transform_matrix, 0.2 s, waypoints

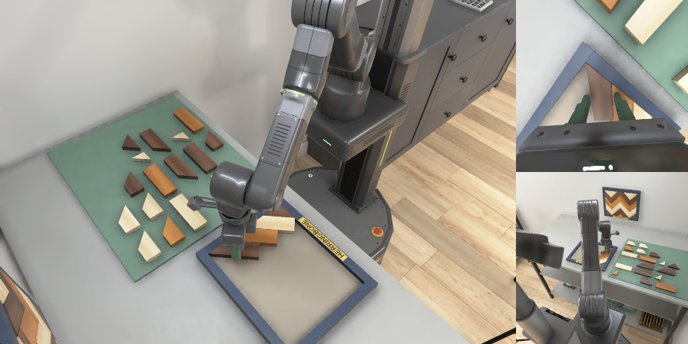R 609 187 39, 0 0 -100, -69 -72 0, 44. Base. Camera 889 605 855, -42 -52 -74, -78 63 0
matrix: 0.720 -0.694 -0.003 0.609 -0.694 -0.720 0.000 0.187 -0.002 0.002 -1.000 0.039; gripper: 0.044
base: 0.000 0.000 0.000

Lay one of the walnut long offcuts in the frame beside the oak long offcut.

matrix: 0.717 -0.697 -0.004 0.609 -0.697 -0.717 0.000 0.187 -0.003 0.003 -1.000 0.047
